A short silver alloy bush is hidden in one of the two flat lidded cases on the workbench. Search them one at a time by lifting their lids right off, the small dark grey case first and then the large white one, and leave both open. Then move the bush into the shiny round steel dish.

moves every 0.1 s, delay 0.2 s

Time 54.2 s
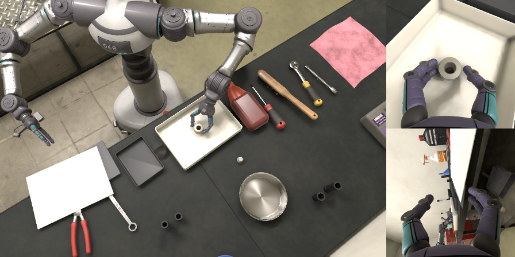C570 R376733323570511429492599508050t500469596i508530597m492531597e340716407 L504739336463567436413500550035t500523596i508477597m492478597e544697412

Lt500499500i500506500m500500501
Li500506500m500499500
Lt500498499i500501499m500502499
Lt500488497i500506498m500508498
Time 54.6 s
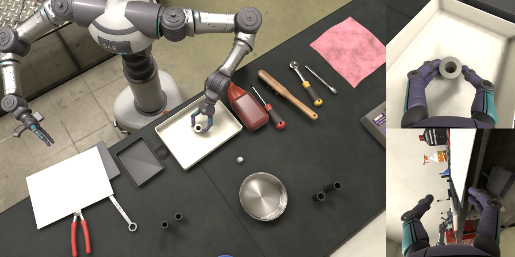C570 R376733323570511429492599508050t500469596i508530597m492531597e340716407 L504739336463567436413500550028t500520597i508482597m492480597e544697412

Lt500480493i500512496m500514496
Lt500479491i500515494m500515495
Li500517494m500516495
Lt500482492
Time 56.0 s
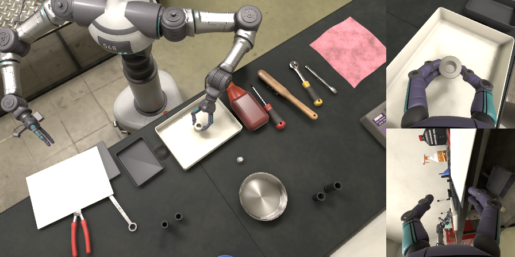C570 R376733323570511429492599508050t500469596i508530597m492531597e340716407 L504732336463567436413500550022t500517595i508483597m492483596e543697413

L523483474497484500500
L526493470496482500500
L528498468496481500500
L528498468496481500500
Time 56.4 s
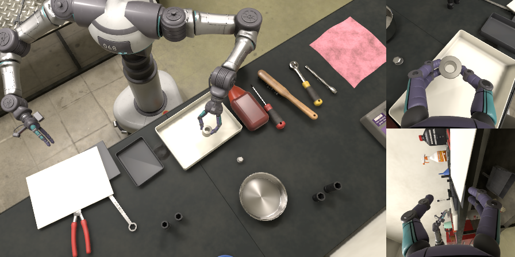C570 R376733323570511429492599508050t500469596i508530597m492531597e340716407 L512723327476565428406502533022t500517595i508483597m492483596e544697410

L528498469497481500500
L528498469497481500500
L527498469496481500500
L527498469496481500500
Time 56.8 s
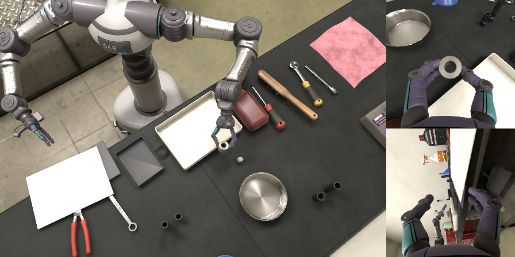C570 R376733323570511429492599508050t500469596i508530597m492531597e340716407 L524722314497561421400502506022t500517595i508483597m492483596e543697402

L527498468496481500500
L528498468497481500500
L527499469497482500500t500481492i500518493m500516495
Re500500499 L526499469496483500500t500480491m500516494e483504468
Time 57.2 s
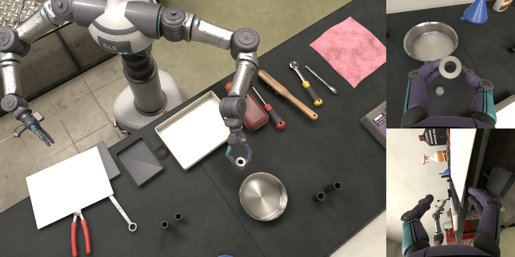C570 R376733323570511429492599508050t500469596i508530597m492531597e340716407 L536722300519557420403502478022t500517595i508483597m492483596e540697390

L523503471497486500500
L520508474499491500500i500519492m500517494
L515510478499495499500
L511511483
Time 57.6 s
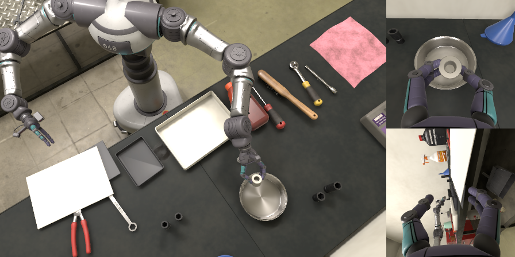C570 R376733323570511429492599508050t500469596i508530597m492531597e340716407 L547723287537554424410500457022t500517595i508483597m492483596e533698377

L506506490
hold
L501499500
hold
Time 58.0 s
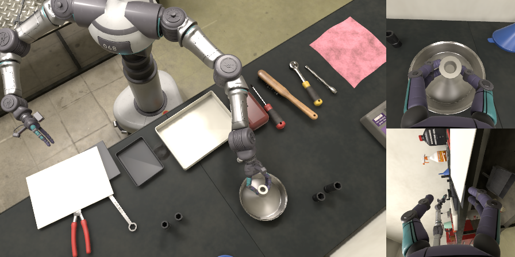C570 R376733323570511429492599508050t500469596i508530597m492531597e340716407 L551726281539553425411501454022t500517595i508483597m492483596e525700368

hold
L500510500
L500519501
L500520501
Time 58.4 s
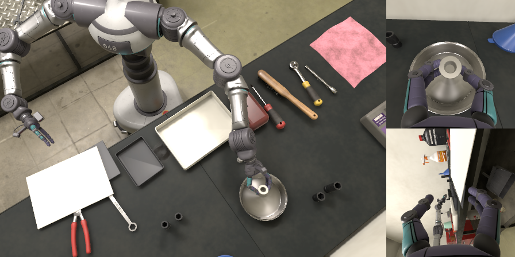C570 R376733323570511429492599508050t500469596i508530597m492531597e340716407 L551726281539553425411501454022t500517595i508483597m492483596e525700368

L500516500
L500513500
L500511500
hold
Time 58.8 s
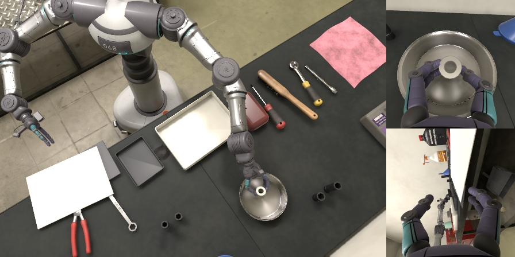C570 R376733323570511429492599508050t500469596i508530597m492531597e340716407 L551734281539553425411501454022t500517595i508483597m492483596e524703367

hold
L500500501
hold
hold
